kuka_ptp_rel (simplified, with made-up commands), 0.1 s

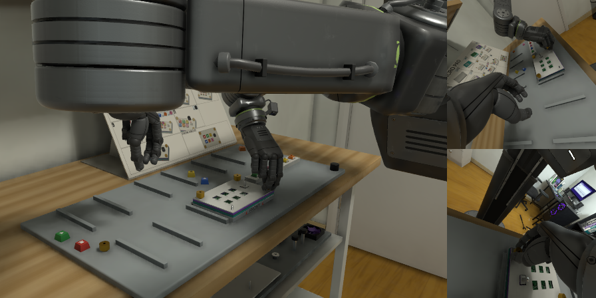R joints 89 22 -107 100 125 -68 -89, 356 -2 49, 0 0 -100, -90 43 0, 8, tips 18 29 105, 17 53 105, 3 46 106, -9 35 51, -18 34 46. L joints 107 74 -112 115 114 -53 -39, 443 243 139, 0 0 -100, -34 94 0, 21, tips 13 -22 104, 20 -57 105, 5 -56 106, -8 -34 55, -18 -33 50. Torso joints 668. Base. Camera -41 673 361, 58 -76 -30, -79 -61 3

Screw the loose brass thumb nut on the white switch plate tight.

R: GRIP(14.9)
R: SET_thumb({thumb_x -1.8, thumb_y -0.4, thumb_z 0.0})
R: SET_index({index_x 1.7, index_y -0.5, index_z 0.0})
R: SET_middle({middle_x 0.5, middle_y 1.2, middle_z 0.1})
L: GRIP(21.4)
